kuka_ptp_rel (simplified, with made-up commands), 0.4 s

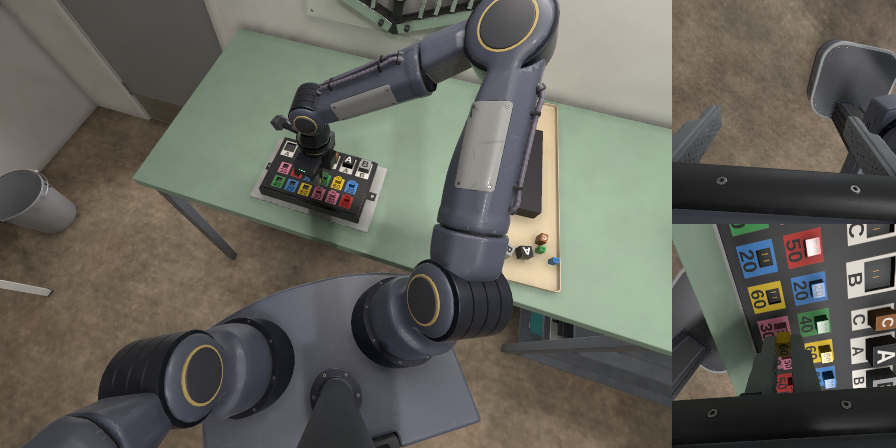R joints 8 50 36 105 -58 57 13, 434 -75 107, -1 0 -100, 76 -65 0, 11. L joints -7 -31 -33 106 -34 91 -20, 171 461 356, 0 0 -100, 10 -99 0, 110. Torso joints 575. Base. Head -15 66. Camera 29 -14 745, 39 -11 -91, -26 -97 0

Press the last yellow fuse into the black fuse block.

R: PTP_REL {A1 -3.19, A2 5.91, A3 -1.24, A4 -4.35, A5 -2.74, A6 0.11, A7 -2.58}
R: GRIP(0.0)
L: PTP_REL {A1 0.04, A2 -0.06, A3 0.18, A4 -0.19, A5 0.03, A6 0.27, A7 -0.02}
SET_torso({t1 -1.4})
